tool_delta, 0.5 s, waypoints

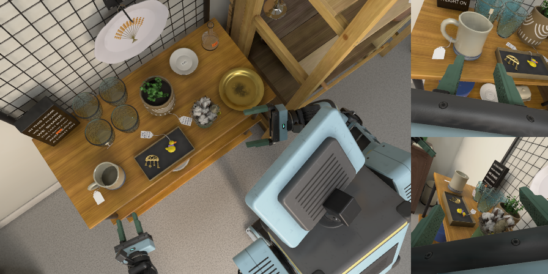R 140 1194 255, -98 -4 -20, -11 -68 72, 110. L -248 1262 -31, -35 37 86, 91 -9 41, 44. Camera 1399, 0 98 19, 100 0 0

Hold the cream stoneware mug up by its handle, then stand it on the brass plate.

R412532566487456550500 L487444568502519504490
